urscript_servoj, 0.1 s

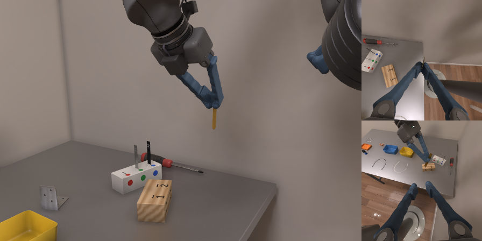R joints 153 -3 -117 121 28 3 -70, 276 245 357, 4 72 -69, 100 2 8, 24. L joints 149 7 111 134 -85 -87 58, 319 432 273, 50 -40 -77, -49 -86 13, 0. Camera -380 412 431, 95 12 -28, 12 -99 0
servoj([2.6659, -0.0484, -2.0378, 2.1198, 0.4862, 0.0594, -1.2255]) # right
rq_move(206) # right
servoj([2.5922, 0.1256, 1.9456, 2.3370, -1.4867, -1.5138, 1.0126]) # left
rq_move(255) # left

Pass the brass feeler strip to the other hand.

servoj([2.6642, -0.0588, -2.0343, 2.0890, 0.4597, 0.1361, -1.2447]) # right
servoj([2.6144, 0.1523, 1.9394, 2.3250, -1.5833, -1.6162, 0.9234]) # left
